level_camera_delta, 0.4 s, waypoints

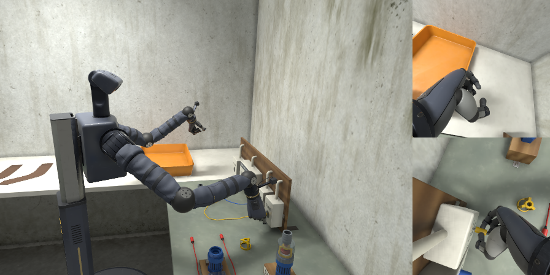R 275 682 1121, 33 70 64, 9 65 -76, 1, tips 16 35 106, 18 57 108, 6 45 63, -10 43 56, -22 42 51. L -14 467 1812, 73 66 20, 54 -38 -75, 13, tips 18 -27 107, 17 -67 108, 6 -44 74, -10 -40 66, -21 -39 60. Base. Camera 748, 0 27 96, 100 -2 0

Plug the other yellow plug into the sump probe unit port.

R516497505499501500499t504521487i505480487m500500500r500500500l500500500 L501501500500500500501t500500499i500500500m500500500r500500500l500500500 B500500500
